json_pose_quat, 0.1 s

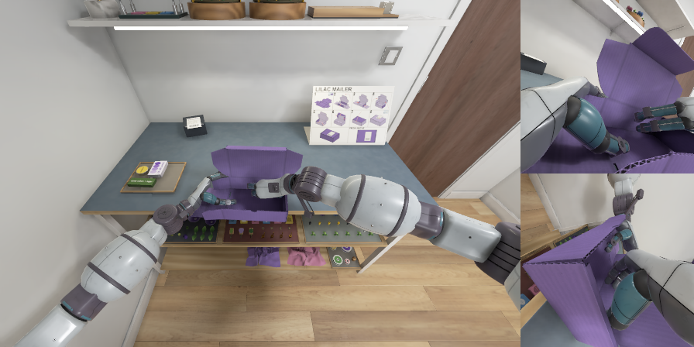R 698 -25 862, 71 5 -70, -8 100 -1, 63, tips 23 16 153, 30 100 155, 6 100 155. L 699 124 847, 24 -90 -37, -91 -6 -42, 88, tips 36 -7 154, 29 -116 155, 6 -115 155. Base. Head 0 45. Camera 195 0 1446, 71 0 -71, 0 -100 0
{"right": {"position": [0.698, -0.025, 0.862], "rotation": [0.385, -0.038, 0.922, 0.013], "gripper": 0.063, "thumb": [0.023, 0.016, 0.153], "index": [0.030, 0.100, 0.155], "middle": [0.006, 0.100, 0.155]}, "left": {"position": [0.699, 0.124, 0.847], "rotation": [0.229, 0.521, -0.645, 0.510], "gripper": 0.088, "thumb": [0.036, -0.007, 0.154], "index": [0.029, -0.116, 0.155], "middle": [0.006, -0.115, 0.155]}, "base": [0.000, 0.000, 0.000], "head": [0.002, 0.784]}

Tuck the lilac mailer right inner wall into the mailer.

{"right": {"position": [0.709, -0.024, 0.861], "rotation": [0.384, -0.062, 0.921, 0.023], "gripper": 0.064, "thumb": [0.021, 0.016, 0.153], "middle": [0.006, 0.101, 0.155]}, "left": {"position": [0.699, 0.124, 0.839], "rotation": [0.223, 0.518, -0.651, 0.509], "gripper": 0.094, "thumb": [0.021, 0.000, 0.153], "index": [0.029, -0.114, 0.155], "middle": [0.006, -0.114, 0.155]}, "head": [0.000, 0.784]}
